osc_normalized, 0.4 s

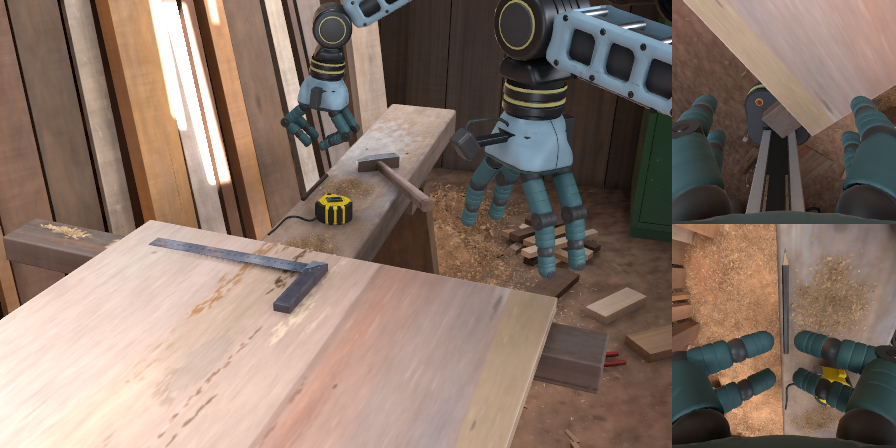R 341 -673 78, 9 -8 -99, -70 71 -12, 14, tips 19 -15 109, 19 15 109, -19 15 109, -19 -15 109. L 410 -27 201, 0 0 -100, 0 -100 0, 112, tips 19 66 131, 19 -66 131, -19 -66 131, -19 66 131. Camera 926 580 570, -40 -81 -42, -90 44 0

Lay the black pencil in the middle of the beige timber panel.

[-0.011, -0.019, -0.148, 0.000, 0.000, 0.000, 0.75, 0.000, 0.000, 0.000, 0.000, 0.000, 0.000, 0.000, 0.000, 0.000, 0.000, 0.000, 0.000, 0.000, 0.000, 0.000, 0.000, 0.000, 0.000, -1.00, 0.000, 0.000, 0.000, 0.000, 0.000, 0.000, 0.000, 0.000, 0.000, 0.000, 0.000, 0.000]
